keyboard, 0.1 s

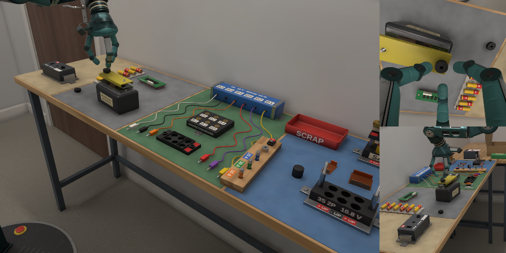R -284 321 1019, -3 100 4, -51 -5 86, 40, tips 0 -28 152, 24 14 153, -25 14 153. Base. Camera 1272, 1 49 87, 100 -2 0

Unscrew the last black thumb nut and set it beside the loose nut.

-
